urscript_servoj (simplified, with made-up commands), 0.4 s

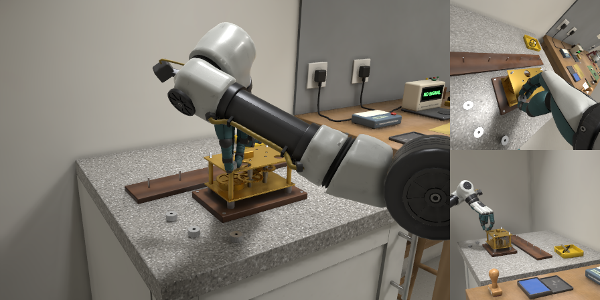R joints 28 -6 83 -42 -100 68, 510 -288 974, 0 1 -100, 22 -98 -1, 12, tips 15 33 125, 24 61 125, 6 60 125, -10 42 56, -22 41 52. Torso joints 440. Base. Camera 200 306 1227, 45 -83 -32, -88 -48 0
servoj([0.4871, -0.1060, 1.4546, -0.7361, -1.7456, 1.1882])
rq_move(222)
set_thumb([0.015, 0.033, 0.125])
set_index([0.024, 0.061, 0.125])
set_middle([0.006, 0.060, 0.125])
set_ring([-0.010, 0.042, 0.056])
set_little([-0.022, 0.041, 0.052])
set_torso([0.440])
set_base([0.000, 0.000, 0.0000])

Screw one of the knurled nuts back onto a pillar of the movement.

servoj([0.5258, -0.1092, 1.3868, -0.7652, -1.8071, 1.3179])
rq_move(224)
set_thumb([0.015, 0.032, 0.125])
set_index([0.024, 0.062, 0.125])
set_middle([0.006, 0.061, 0.125])
set_ring([-0.010, 0.041, 0.056])
set_little([-0.021, 0.040, 0.052])
set_base([0.000, 0.000, -0.0002])
